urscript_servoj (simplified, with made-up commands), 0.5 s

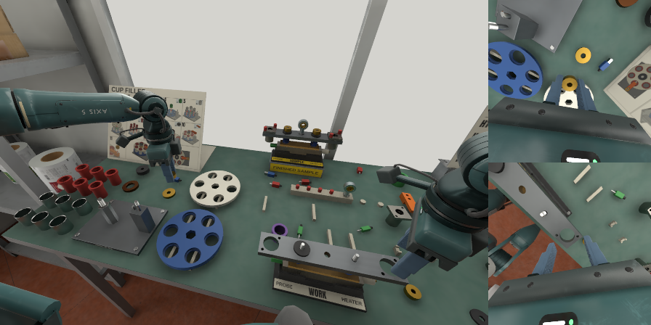R joints 107 61 -100 130 -81 87 6, 344 -219 146, 1 1 -100, 88 -48 0, 53. L joints 113 54 -122 92 -77 77 142, 494 326 111, 1 0 -100, 94 33 1, 27. Torso joints 401. Base. Camera 114 19 483, 78 17 -60, 22 -98 0
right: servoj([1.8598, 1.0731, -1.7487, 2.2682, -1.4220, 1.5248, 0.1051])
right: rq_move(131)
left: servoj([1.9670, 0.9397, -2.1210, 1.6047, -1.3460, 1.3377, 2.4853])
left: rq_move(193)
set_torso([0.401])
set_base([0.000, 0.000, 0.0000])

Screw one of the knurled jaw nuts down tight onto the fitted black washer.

right: servoj([1.8448, 1.4381, -1.8530, 2.1845, -1.5459, 1.5319, -0.0172])
left: servoj([2.0385, 0.7973, -2.0716, 1.8395, -1.2927, 1.3386, 2.5902])
left: rq_move(254)
set_torso([0.400])
set_base([0.000, 0.000, 0.0002])
